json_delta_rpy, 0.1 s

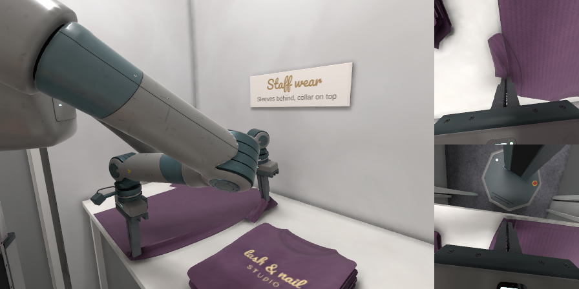R 233 64 28, 0 0 -100, -34 94 0, 3. L 744 158 57, 17 6 -98, -34 94 -1, 3. Base. Camera 254 -597 454, 35 92 -18, 93 -36 -4

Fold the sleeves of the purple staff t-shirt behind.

{"right": {"position": {"x": -0.6, "y": 2.1, "z": 2.9}, "grip": 0.01}, "left": {"position": {"x": -2.9, "y": 9.4, "z": 8.2}, "grip": 0.02}}
